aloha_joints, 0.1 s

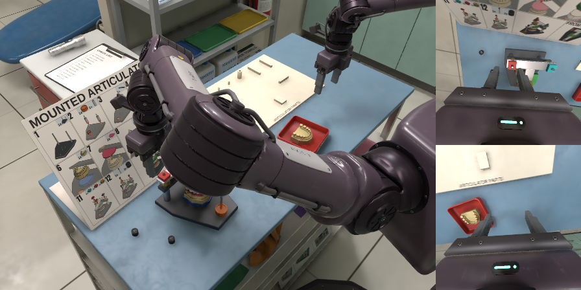R joints 124 21 -124 90 -69 31 140, 528 -121 117, 0 0 -100, 27 -96 0, 73. L joints -6 128 0 105 -71 34 139, 406 456 158, 0 -1 -100, 43 -90 1, 40. Torso joints 695. Base. Camera -143 589 791, 62 -32 -72, -44 -90 1
[-0.113, 2.232, 0.000, 1.840, -1.232, 0.595, 2.432, 0.36, 2.166, 0.372, -2.170, 1.575, -1.209, 0.544, 2.438, 0.66, 0.695, 0.000, 0.000, 0.000]

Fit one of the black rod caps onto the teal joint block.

[-0.032, 2.218, -0.188, 1.820, -1.176, 0.568, 2.328, 0.36, 2.166, 0.371, -2.170, 1.574, -1.209, 0.544, 2.438, 0.66, 0.695, 0.000, 0.000, -0.001]
